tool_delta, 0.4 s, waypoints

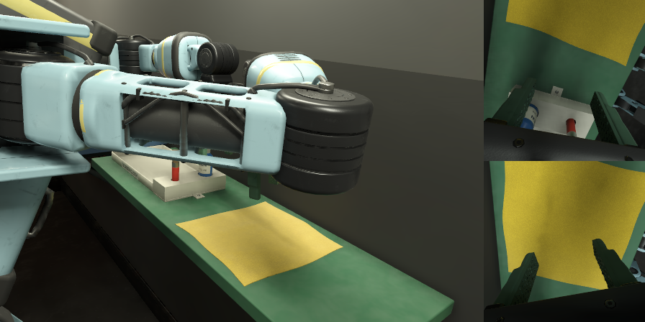R 65 280 701, 9 99 6, -53 10 -84, 67. L -41 264 851, 3 100 -5, -73 -1 -68, 67. Base. Camera 401, 2 32 95, 100 -7 0

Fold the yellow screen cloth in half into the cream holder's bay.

R581531569490488543500 L557504591500504512500 B500500500
